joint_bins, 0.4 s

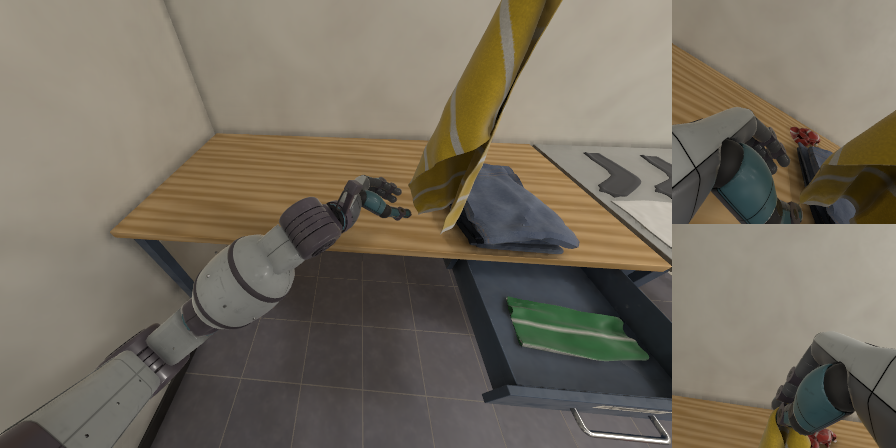R joints -6 114 82 124 81 -63 81, 628 -188 1414, 45 43 -78, 89 -16 42, 0, tips 19 48 154, 30 60 154, 6 63 154. L joints 61 26 -41 130 17 -61 103, 662 -104 985, 22 -90 -38, -97 -24 0, 50, tips 21 -22 153, 30 -93 155, 6 -93 155. Torso joints 376. Base. Head 5 45. Camera 235 7 1328, 70 6 -71, 9 -100 0

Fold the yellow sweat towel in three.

128 128 128 128 128 128 128 0 128 128 128 128 128 128 128 128 128 128 123 126 125 124 128 127 108 128 128 128 128 128 128 128 128 128 128 128 128 128 128 128
